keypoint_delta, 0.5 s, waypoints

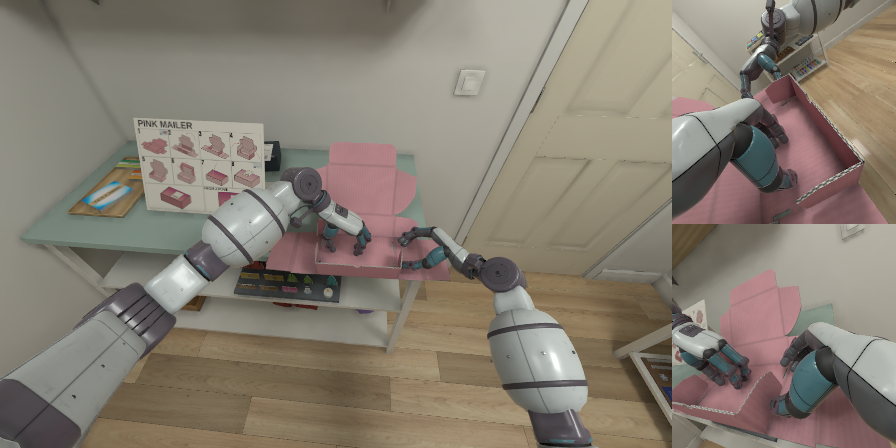R 201 648 497, -81 57 15, 8 -14 99, 57, tips 21 19 153, 30 96 154, 6 96 154. L 27 661 521, 0 100 0, -100 0 7, 51, tips 22 -22 153, 30 -93 155, 6 -94 154. Base. Head 6 47. Camera 1485, 0 73 68, 100 0 0

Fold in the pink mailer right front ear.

R443500488501500507502500498t501502500i500500500 L501509499493499500502501500t500501500i500492500m500500500 B500500500
